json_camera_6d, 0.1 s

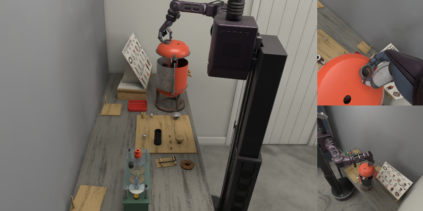R 52 -392 1650, 25 86 44, -96 26 5, 28, tips 13 22 105, 20 63 105, 6 63 104, -9 36 47, -19 35 43. Base. Camera 983, 3 -85 -52
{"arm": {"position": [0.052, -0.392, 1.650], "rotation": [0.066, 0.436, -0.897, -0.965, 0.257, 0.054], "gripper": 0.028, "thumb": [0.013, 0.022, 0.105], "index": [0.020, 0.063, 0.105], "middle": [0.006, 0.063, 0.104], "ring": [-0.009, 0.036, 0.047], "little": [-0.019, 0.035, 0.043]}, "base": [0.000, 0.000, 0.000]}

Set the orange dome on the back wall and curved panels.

{"arm": {"position": [0.051, -0.390, 1.650], "rotation": [0.056, 0.417, -0.907, -0.961, 0.269, 0.065], "gripper": 0.013, "thumb": [0.018, 0.049, 0.093], "index": [0.018, 0.043, 0.099], "middle": [0.006, 0.053, 0.101], "ring": [-0.009, 0.036, 0.047], "little": [-0.018, 0.035, 0.043]}, "base": [0.000, 0.000, 0.000]}
